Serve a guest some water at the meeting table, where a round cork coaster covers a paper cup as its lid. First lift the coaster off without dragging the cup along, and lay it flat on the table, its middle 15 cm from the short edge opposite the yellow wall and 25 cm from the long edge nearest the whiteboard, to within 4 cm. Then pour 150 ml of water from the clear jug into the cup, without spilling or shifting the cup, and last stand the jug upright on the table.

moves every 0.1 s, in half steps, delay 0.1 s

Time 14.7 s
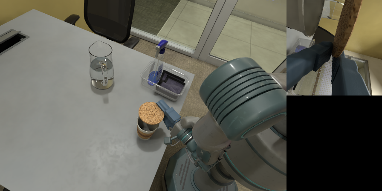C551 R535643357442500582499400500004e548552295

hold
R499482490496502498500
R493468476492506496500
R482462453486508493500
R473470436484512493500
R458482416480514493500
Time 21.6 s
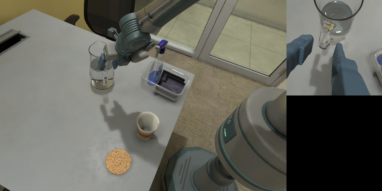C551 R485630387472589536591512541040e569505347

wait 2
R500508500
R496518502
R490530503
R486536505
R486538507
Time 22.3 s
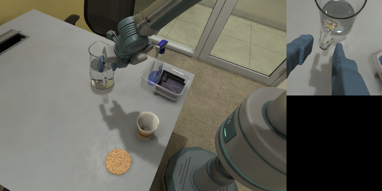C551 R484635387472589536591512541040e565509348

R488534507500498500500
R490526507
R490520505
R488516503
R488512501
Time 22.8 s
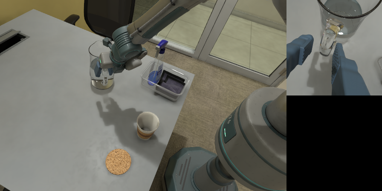C551 R480642389472589536590511541040e561515350

R494506500
R498500500
hold
R500498500500500500460
hold
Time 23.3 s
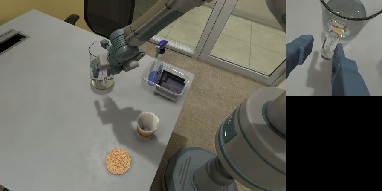C551 R478644389472589536590511541040e560517350

hold
hold
hold
R502498500500500502500
R500498498500502502500
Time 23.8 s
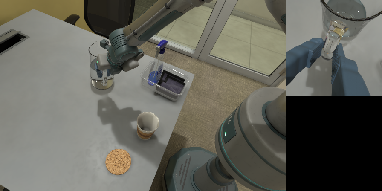C551 R478644389473589536590511541021e560517350

R498498498500506502500
R494498496500512502500
R488498495500518504500
R484498493498522504500
R480498495498526504500
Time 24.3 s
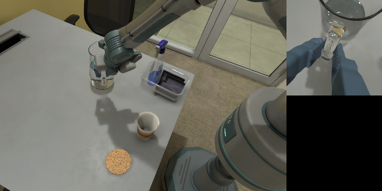C551 R476644388478589540595510531021e557519348

R478496495498530504500
R476496495500532504500
R476496497500532506500
R476496499500532506500
R476496501500532506500
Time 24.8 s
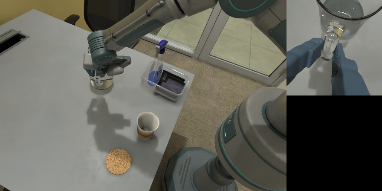C551 R471644388489589544599510505021e552528345

R476496501500530504500
R480494501500528504500
R482494503502524504500
R486494503502520506500
R490494503502516506500
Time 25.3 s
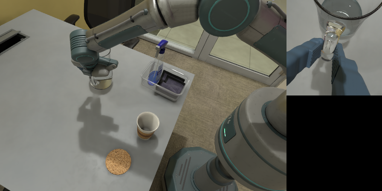C551 R466644388500589546598509482021e547538345

R496494502500510506500
hold
R502494500500502504519
hold
hold
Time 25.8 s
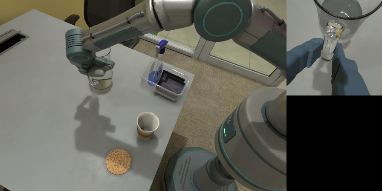C551 R465644388501589546597510478031e547539345

R502496500
hold
hold
hold
hold
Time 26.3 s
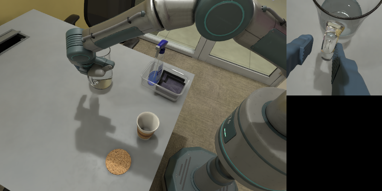C551 R465644388500589546597511478040e547539345

R508490494
R513480489
R511464481
R507456478
R505454476496496504500
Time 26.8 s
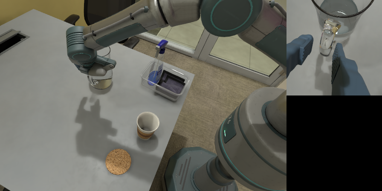C551 R466638385500589546597512478040e549534343

R505460476490490507500
R509472476481478515500
R511486475475470523500
R515496477474466529500
R517500479478466535500
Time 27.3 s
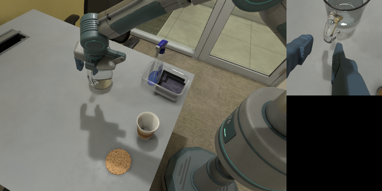C551 R468633379479593530597524494040e558517345

R517506485486466537500
R516508493494468540500
R514512499498470540500
R512512503502472542500
R510512509506474544500
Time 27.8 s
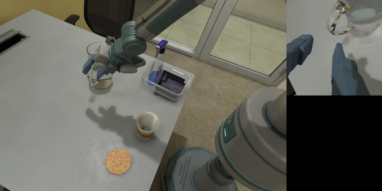C551 R471635377443581515582555517040e566509351

R512512509510478545500
R507510510514480545500
R505506514518484547500
R503506516524490547500
R503506518528496548500
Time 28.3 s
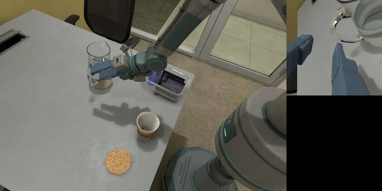C551 R473638381415551513552577537040e562517359

R501504518532502548500
R501504520532506548500
R501502518532506544500
R503502514528506540500
R501498510522506531500
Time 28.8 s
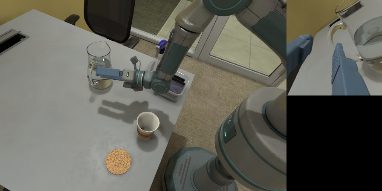C551 R473639386404512525524579557040e552538364

R502498506515504523500
R500496502507502512500
hold
R500498498502500502500
hold
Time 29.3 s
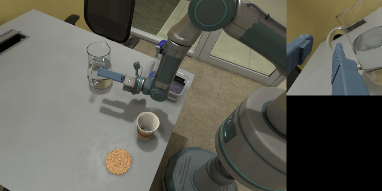C551 R473640387404500527518576562040e550546364

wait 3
R502496500
hold
R500496500
hold
hold
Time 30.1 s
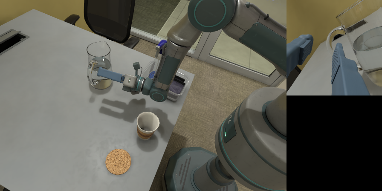C551 R473640387404500527517576562040e550546364

hold
R496496504
R486498507
R473498513
R467500514
R465498514
